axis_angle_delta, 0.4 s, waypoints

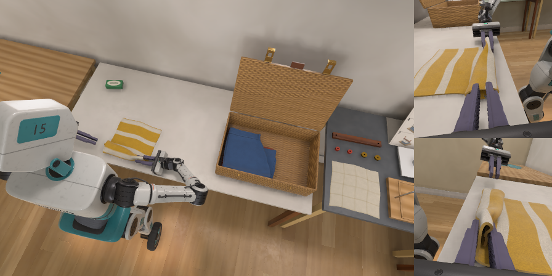R 324 -102 21, 3 96 -27, 100 -3 0, 17. L 358 163 72, -3 -91 -42, -100 0 7, 12. Base. Camera -125 -568 1412, 43 7 -90, 21 -98 3

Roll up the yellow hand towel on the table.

right position: 0.0 0.0 0.0; rotation: -0.99 0.12 0.02 0.1; gripper: 1.5
left position: 0.3 -2.0 -0.4; rotation: -0.40 -0.82 -0.41 5.0; gripper: 7.1
base: 0.0 0.0 0.0
